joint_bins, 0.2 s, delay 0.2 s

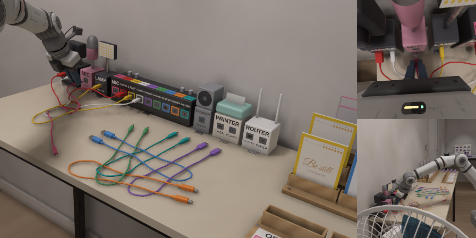R joints -11 36 76 -20 45 40, 772 85 49, 45 -15 -88, -32 -95 0, 9. Torso joints 271. Camera -368 -555 508, 89 21 -41, 27 -96 8

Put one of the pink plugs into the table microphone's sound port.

129 130 124 129 129 126 0 128
